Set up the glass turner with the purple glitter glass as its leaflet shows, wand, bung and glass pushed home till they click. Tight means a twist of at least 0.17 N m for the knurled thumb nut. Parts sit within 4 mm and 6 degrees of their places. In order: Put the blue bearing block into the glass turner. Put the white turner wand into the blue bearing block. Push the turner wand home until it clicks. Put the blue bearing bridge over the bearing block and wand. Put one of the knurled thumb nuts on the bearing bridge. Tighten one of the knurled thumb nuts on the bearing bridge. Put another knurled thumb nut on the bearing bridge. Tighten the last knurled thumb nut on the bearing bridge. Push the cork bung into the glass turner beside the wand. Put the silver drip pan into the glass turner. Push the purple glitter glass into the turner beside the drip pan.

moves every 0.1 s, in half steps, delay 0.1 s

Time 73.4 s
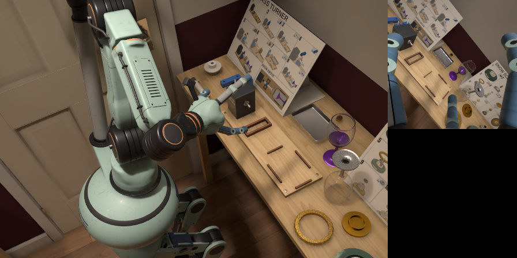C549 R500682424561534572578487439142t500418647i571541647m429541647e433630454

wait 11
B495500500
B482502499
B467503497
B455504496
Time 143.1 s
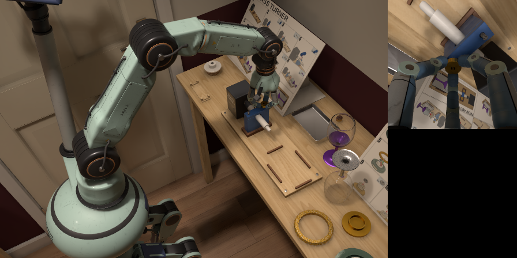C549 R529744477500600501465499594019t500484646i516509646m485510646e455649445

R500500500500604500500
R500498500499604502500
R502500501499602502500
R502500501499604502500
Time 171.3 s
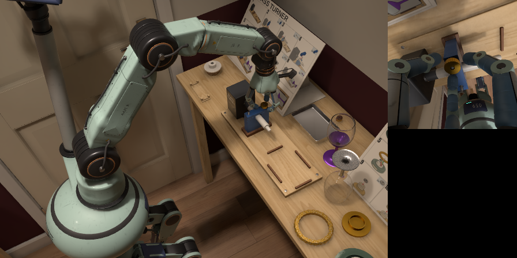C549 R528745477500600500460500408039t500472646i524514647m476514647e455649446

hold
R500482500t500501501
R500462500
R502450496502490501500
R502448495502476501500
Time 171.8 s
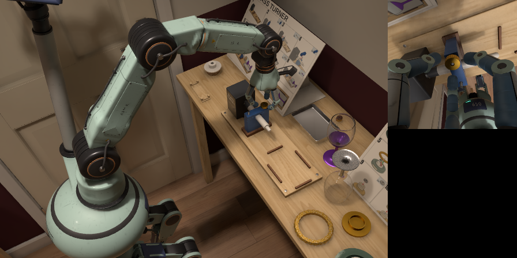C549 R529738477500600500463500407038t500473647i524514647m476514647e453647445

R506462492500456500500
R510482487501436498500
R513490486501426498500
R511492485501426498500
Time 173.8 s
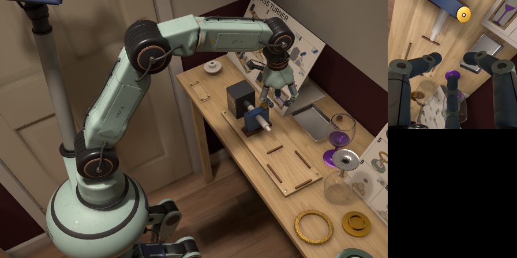C549 R538726463506600502587493549038t500473647i524514647m476514647e453645439

R502500496
R500500500500496500500
hold
R500500500
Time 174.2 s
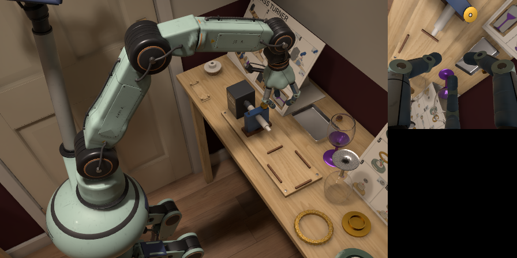C549 R538726462506600503582493557038t500473647i524514647m476514647e453645439

B501500500
B509497500
B523491501
B537486501
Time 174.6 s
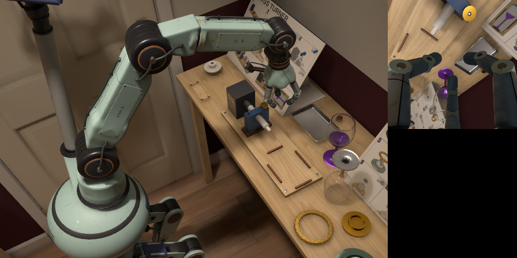C549 R544726463507600503582493557038t500473647i524514647m476514647e457645439

B545483501
B545484501
B536487501
B522492501
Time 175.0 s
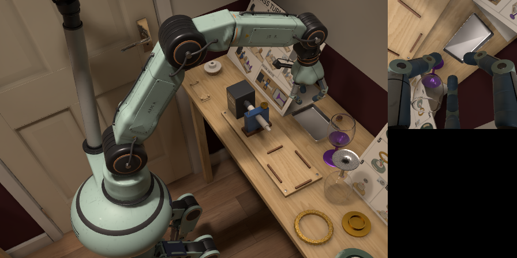C549 R564727465506600502582494557038t500473647i524514647m476514647e477645441

hold
hold
hold
hold
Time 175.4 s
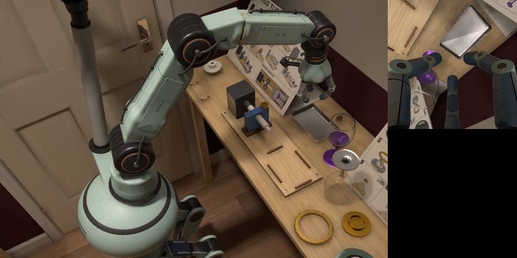C549 R564726465506600503582493557038t500473647i524514647m476514647e479645441

hold
hold
hold
R511508505t500503499i498499499m502499499
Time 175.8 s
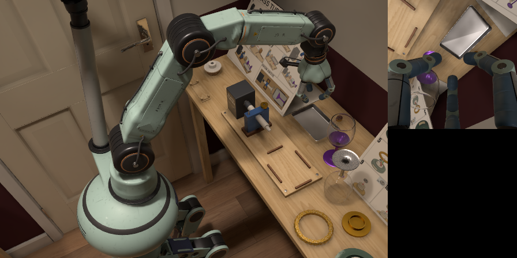C549 R564726465506600503582493557038t500473647i524514647m476514647e479645441

R528520511t500508497i491495497m508495497
R542532515t500504499i496498499m503498499
R553542520t500507497i490494496m509494496
R561558526t500497502i503501502m498501502
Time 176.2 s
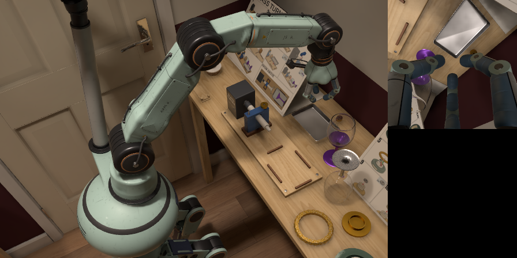C549 R574734469506600502582494557022t500481644i516509644m483510644e487653443

R568570529
R566576528
R557572524
R544564520t500499500
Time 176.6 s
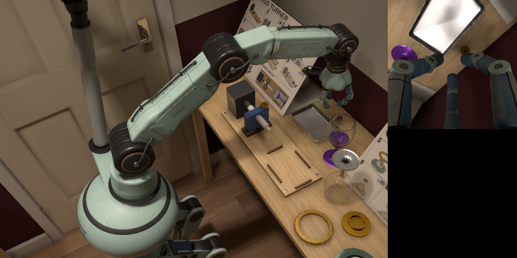C549 R588750474505600502582494557032t500476647i521512647m479512647e501671448

R534552518
R525536514
R516524508
R507510503
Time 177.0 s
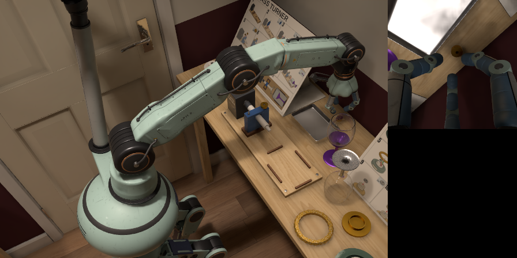C549 R592757476506600502582494557032t500476647i521512647m479512647e506682450

R502502501
hold
hold
R505512503501506498500
R511524505501510498500
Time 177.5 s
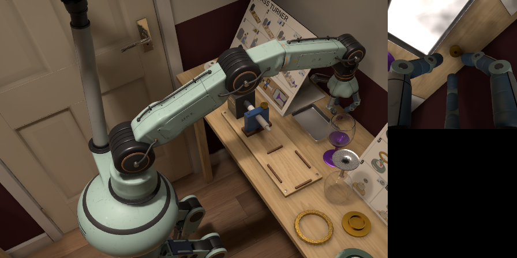C549 R593757477506600503582493557032t500476647i521512647m479512647e507682450

R512538508503512499500
R512544508503512499500
R507542503
R504534502501502498500
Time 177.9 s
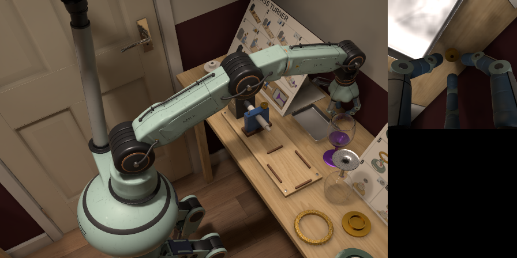C549 R595767478507600503587492549032t500476647i521512647m479512647e509689451

R500522500
R500512500t500506500i495498500m505497500
R500508500
R500506500t500506500i495497500m505497500
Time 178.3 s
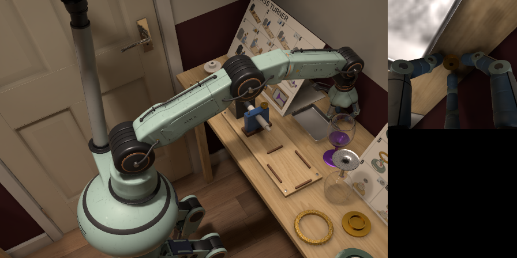C549 R595770478508600504587491549025t500480647i518511647m482510647e509690451

Rt500506500i495497500m505497500
R500502500t500500499i499499500m505497500
Rt500503499i497498499m502499499
Rt500506497i492495496m506496496
Rt500510496i488493494m510494494
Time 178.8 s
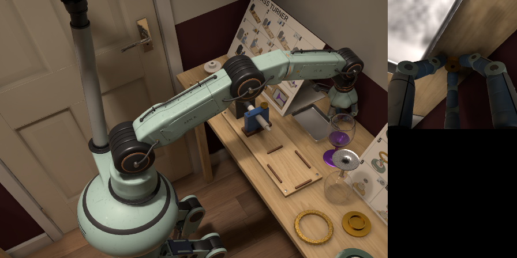C549 R595770478508600504587491549021t500481647i517510648m485509647e509690451

Rt500509496
R500500500t500507497i491494495m508496496
R500492500
R500484500
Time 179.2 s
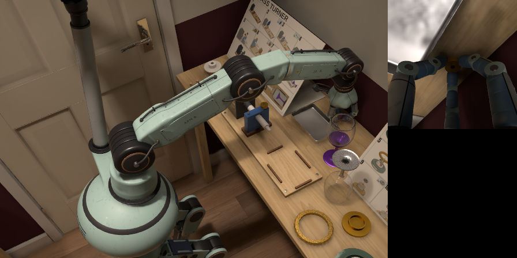C549 R595770478508600504587491549020t500482647i516510647m485508647e509689451

R500472500
R498466499499498502500
R486466491497488503500
R470470484495474506500
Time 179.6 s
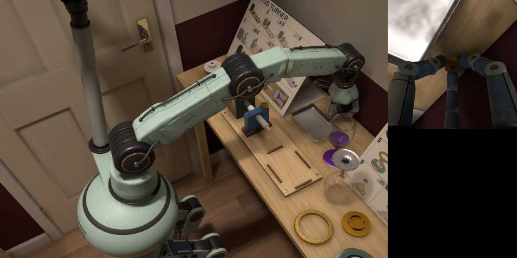C549 R595764478507600503586492551020t500482647i516510647m485508647e508686451

R443468476492454512500
R422468468490438517500
R408462466490430517500t500508497i491493495m509495495
R401456465492428516500i489493495m510494495
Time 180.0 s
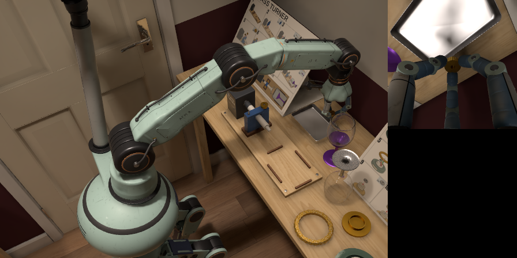C549 R581758472498600498562503579020t500482647i516510647m485508647e501670449

R395448469497424516500t500510496i488492494m511494494
R393444475500424515500
R392442481503422512500
R391442487506422511500m510494495
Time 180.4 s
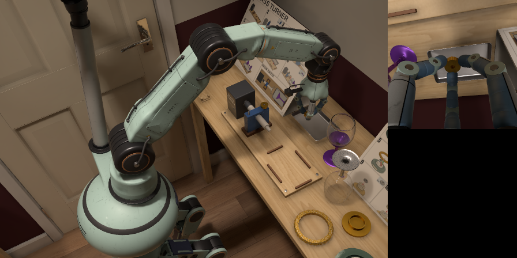C549 R558747466491599493509507599019t500482647i516509647m486508646e484651445

R388446494510420507500
R386454504514422504500
R389466512515428500500
R393478521516434499500
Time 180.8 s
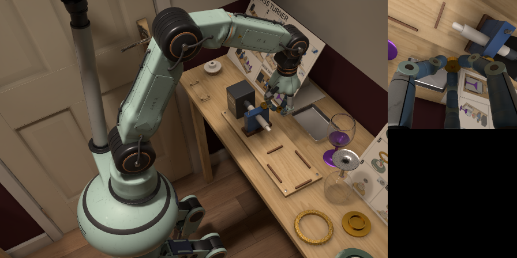C549 R531736466493600498447498585019t500482647i516509647m486508646e463636439

R408490523517450497500
R426498523515466496500
R458512514510482498500
R486524507
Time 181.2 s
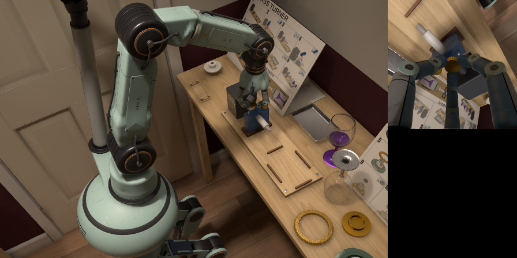C549 R515735471496600505426493567019t500482647i516509647m486508646e450630435

R499520502t500508496i490493495m509495496
Rt500507497i492494496m507496497
hold
hold
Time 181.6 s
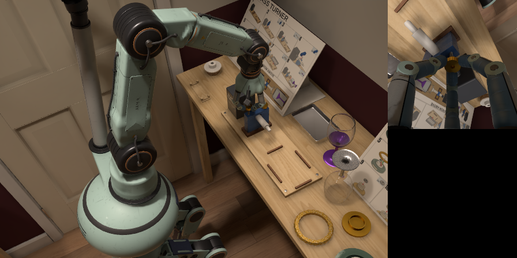C549 R515738471495600506425492566020t500482647i516509647m485508646e451631435

hold
R500504500
R500510500501500503500
R501512498
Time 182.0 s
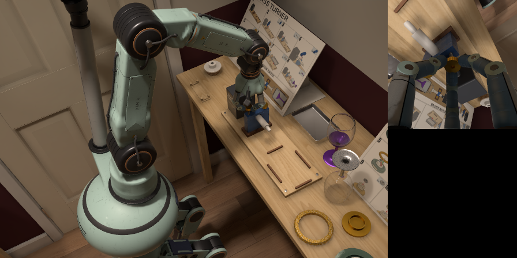C549 R515739471494600506425492566020t500482647i516509647m485508647e452631436

R501510498
R498510499
R500512500
R500512500
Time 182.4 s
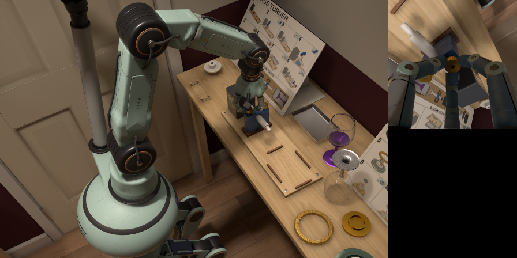C549 R515741471494600507425491566019t500482647i516509647m485509646e453632436

R500512500
R500498500t500508497i490493495m509494496
Ri489492495
hold
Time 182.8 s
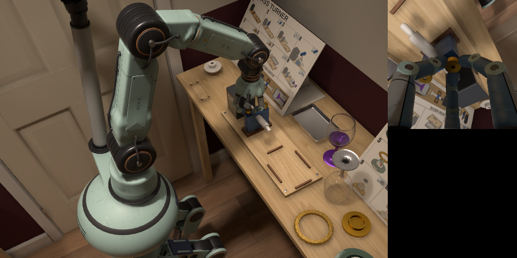C549 R515741471494600507425491566019t500482647i516509647m485508647e453632436

Ri490493495
R500500500
hold
Rt500507497i492494496m507496496
R500498500
hold
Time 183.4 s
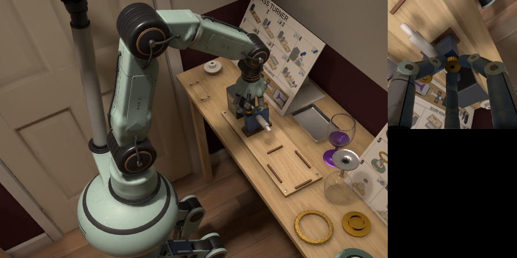C549 R515741471494600507425491566020t500482647i516509647m485508647e453632436

hold
R500502500501500498500
R500506500
R500510500
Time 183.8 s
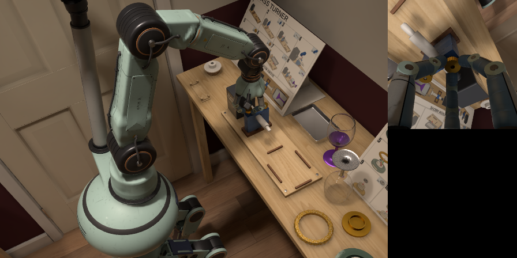C549 R515742471495600507425492566020t500482647i516509647m485508646e453631436

R500512500
R500508500
hold
R500500500
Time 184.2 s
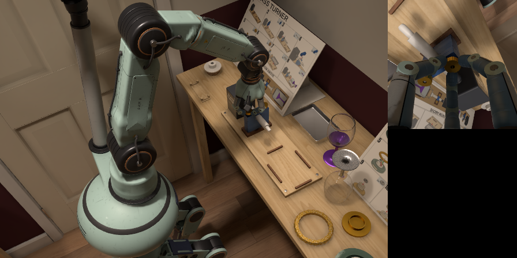C549 R515743471495600507425492566020t500482647i516509647m485508646e454632436

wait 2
Rt500504498i496497498m504498498
Rt500500499i499500500m501500500
Rt500498500i502501500m498501500
Rt500496500i504502500m496502500
Rt500496500i504502500m496502500
Rm497502500
hold
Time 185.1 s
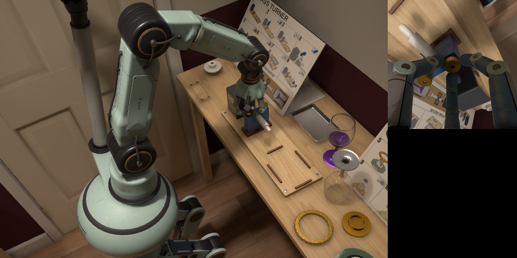C549 R515743471495600507425492566030t500477647i520512647m481511647e454632436

Rm499501500
R500500500498500499500i500500499
R500500500495500496500
R499500502493498492500
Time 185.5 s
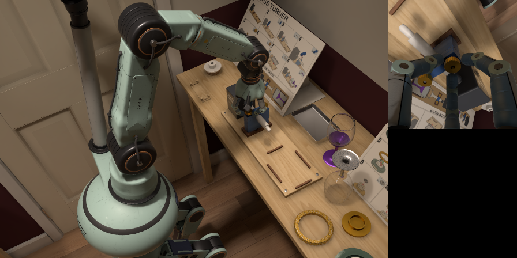C549 R515743471497600505425495566031t500477647i520512646m480511647e454632436

R499502502493498492500
R499502502494500495500
hold
hold
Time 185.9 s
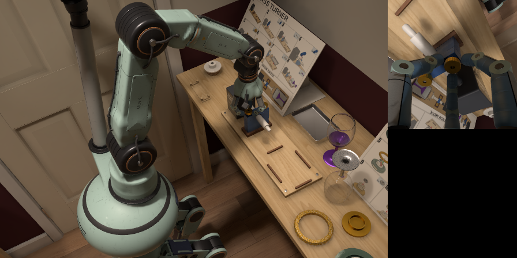C549 R515744471500600501425499566031t500477647i520512646m480511647e453632437

hold
R501500498500546500500t500505500i496498500m505498500
R500500500500590500500
R500500500499604502500t500505500i496498500m505497500
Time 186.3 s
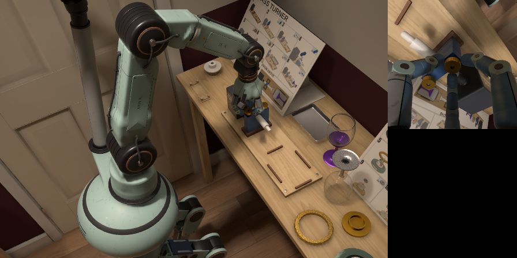C549 R515744471500600501460499592024t500480647i518510646m484510647e453631437

R500500500499604502500t500501500i496498500m505497500
R500500500500604500500i496497500m500499500
R500500500500608500500t500504498i496498498m504497498
R500500500499608502500t500509496i492496495m508494495
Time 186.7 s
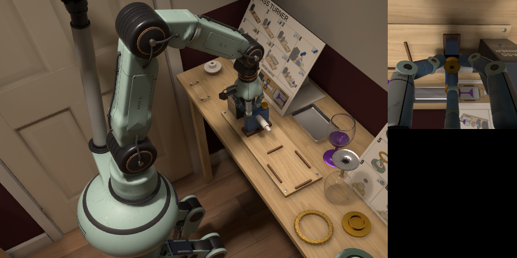C549 R515744471500600501538499592021t500481647i516509647m485509647e453631437

R500500500499606502500t500513494i487494493m514491492
R500500500500604500500
R500500500500606500500
R500500500500606500500
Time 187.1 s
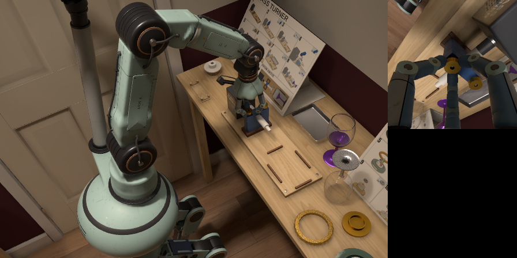C549 R515744471500600501593500537019t500482646i516509646m485509646e453632437

R500500500499608502500
R500500500499608502500
R500500500500608500500
R500498500500608500500
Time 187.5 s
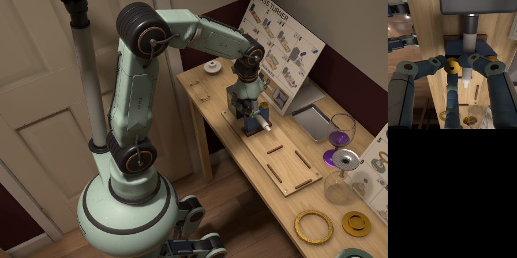C549 R515744471500600501591500459019t500482646i516509646m485509646e453632437

R500498500500608500500
R502500501499608502500
R501500503499608502500
R502500501498606499500
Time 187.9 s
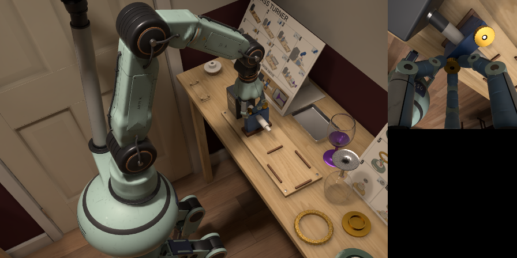C549 R515744471499600501533501405019t500482646i515509646m485509646e453632437

R500500500498606499500
R500500500500606500500
R502500501500608500500
R502500501500608500500
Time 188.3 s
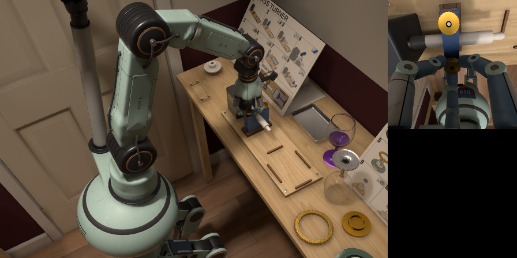C549 R515744471500600501454501411019t500482646i515509646m485509646e453632437

R500500500500598500500
R500500500500562500500
hold
hold
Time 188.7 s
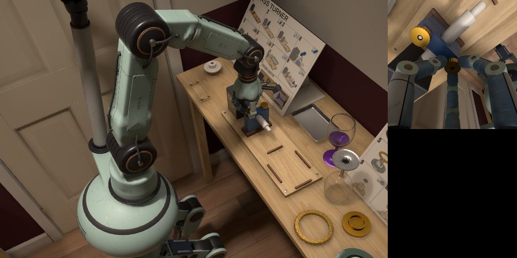C549 R515744471500600501425501434019t500482646i515509646m485509646e453632437

R502500501500500500500
Rt500508497i491494496m510493495
Rt500503499i497498498m504497498
R500500500500492500500t500499500i501500500m499500500
R500500500500454500500t500497500i503501500m497501500
R500500500500412500500t500496500i503502500m497502500
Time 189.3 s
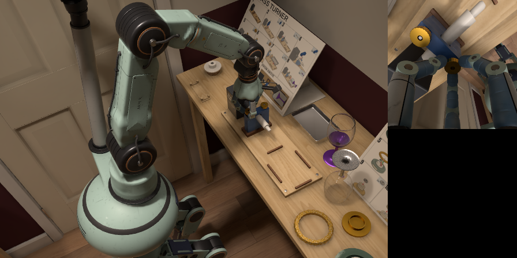C549 R515744471500600501430501429022t500481646i516510646m484509647e453632437

R500500500500394500500
R500500500500392500500i501501500
R500500500501390498500t500499500i501500500m498501500
R500500500503390499500t500499500
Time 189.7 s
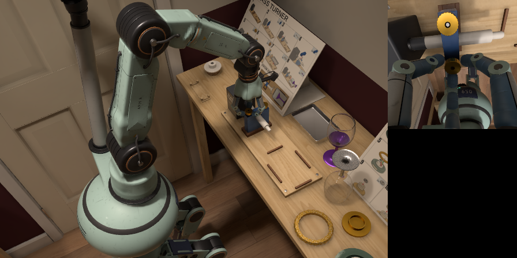C549 R515744471500600500511500401028t500478646i519512646m481511647e453632437

R500500500500390500500i501500500
R500500500500390500500
R500500500500390500500
R500500500500390500500
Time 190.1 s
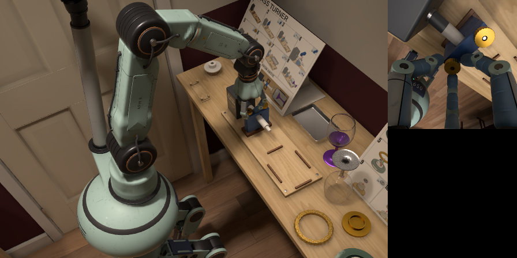C549 R515744471500600500575500434030t500477646i520512646m480512647e453632437

R500500500500390500500
R500500500502390501500
R500500500502388501500
R500500500501390498500
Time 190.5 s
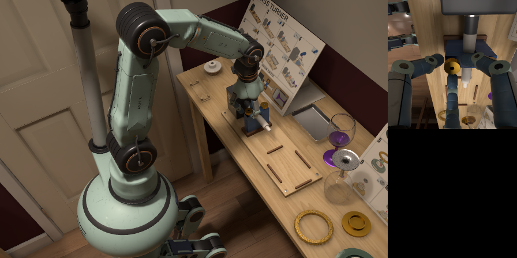C549 R515744471500600501599500510030t500477646i520512646m480512647e453632437

R500500500501390498500
R500500500500388500500
R500500500500392500500
R500500500500392500500
